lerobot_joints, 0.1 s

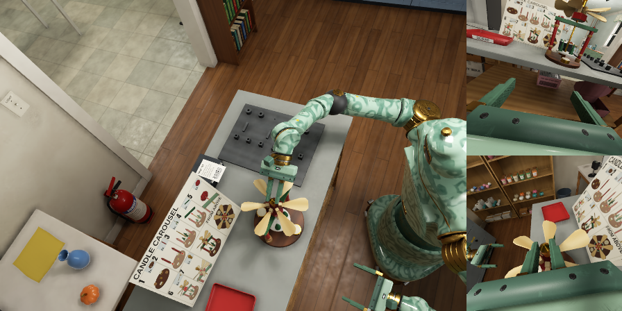R joints 119 16 -73 65 -89 69 -38, 668 50 274, 30 78 -55, 93 -36 0, 20. L joints -52 62 35 144 -49 -7 -69, 432 289 17, 87 -47 -17, -47 -88 4, 110. Torso joints 179. Base. Camera 598 398 1263, 18 -46 -87, -98 1 -20
{"right_j1.pos": 119.1, "right_j2.pos": 16.2, "right_j3.pos": -73.0, "right_j4.pos": 65.4, "right_j5.pos": -89.2, "right_j6.pos": 69.3, "right_j7.pos": -37.6, "right_grip.pos": 18, "left_j1.pos": -51.8, "left_j2.pos": 62.2, "left_j3.pos": 35.1, "left_j4.pos": 143.9, "left_j5.pos": -49.4, "left_j6.pos": -7.1, "left_j7.pos": -69.0, "left_grip.pos": 100, "t1.pos": 179.4, "forward.pos": 0.0, "left.pos": 0.0, "turn_left.pos": 0.0}

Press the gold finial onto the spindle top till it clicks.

{"right_j1.pos": 118.8, "right_j2.pos": 16.5, "right_j3.pos": -73.0, "right_j4.pos": 66.0, "right_j5.pos": -89.3, "right_j6.pos": 69.1, "right_j7.pos": -37.4, "right_grip.pos": 0, "left_j1.pos": -51.8, "left_j2.pos": 62.3, "left_j3.pos": 35.1, "left_j4.pos": 143.9, "left_j5.pos": -49.4, "left_j6.pos": -7.1, "left_j7.pos": -69.0, "left_grip.pos": 100, "t1.pos": 179.4, "forward.pos": 0.0, "left.pos": -0.1, "turn_left.pos": 0.0}
